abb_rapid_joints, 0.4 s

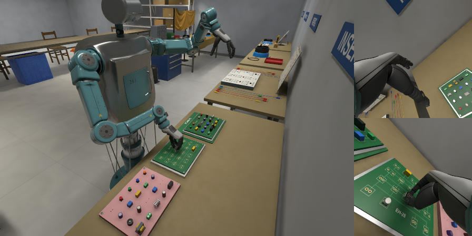R joints 37 24 -77 108 -3 -84 80, 403 -61 29, 6 -1 -100, 100 -3 6, 4, tips 15 33 124, 16 59 126, 7 45 63. L joints 78 60 -33 109 70 -105 34, 471 350 448, 0 0 -100, -100 0 0, 96, tips 15 12 123, 21 -106 124, 4 -106 125. Torso joints 386. Base. Camera 754 -714 682, -40 75 -53, 88 48 1
T_ROB_R: MoveAbsJ [36.7,24.2,-77.2,108.0,-2.6,-84.1,79.9], vmax, fine, tool0;
T_ROB_R: g_MoveTo 4.2;
T_ROB_R: Set_thumb [15.3,33.0,124.2];
T_ROB_R: Set_index [15.8,59.0,125.6];
T_ROB_R: Set_middle [6.6,45.3,63.2];
T_ROB_L: MoveAbsJ [78.3,59.8,-32.6,109.0,69.6,-105.0,33.8], vmax, fine, tool0;
T_ROB_L: g_MoveTo 96.0;
T_ROB_L: Set_thumb [15.2,12.0,123.1];
T_ROB_L: Set_index [21.2,-105.7,124.2];
T_ROB_L: Set_middle [4.1,-106.2,125.3];
Set_torso [386.2];
Set_base [0.0,0.0,0.0];

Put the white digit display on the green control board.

T_ROB_R: MoveAbsJ [36.3,24.1,-77.4,107.1,-3.1,-83.3,80.1], vmax, fine, tool0;
T_ROB_R: g_MoveTo 0.0;
T_ROB_R: Set_thumb [16.1,42.8,121.3];
T_ROB_R: Set_index [17.7,49.3,122.2];
T_ROB_R: Set_middle [6.6,45.2,63.1];
Set_base [-0.1,-0.3,0.0];
